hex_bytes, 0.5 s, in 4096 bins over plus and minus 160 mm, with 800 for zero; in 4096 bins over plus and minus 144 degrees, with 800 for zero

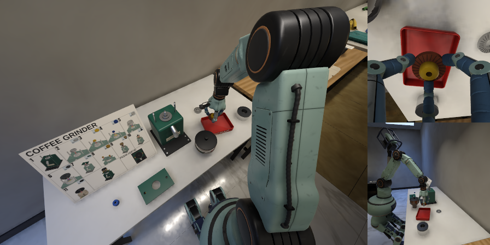R 169 591 485, 0 100 0, 11 0 99, 46, tips 0 -32 146, 26 15 146, -27 15 146. Base. Head -22 53. Camera 1453, 0 80 60, 100 0 0

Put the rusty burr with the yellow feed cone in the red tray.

66088BA0E7FD7FE850C738008008007FF80781080F806800800800800800800
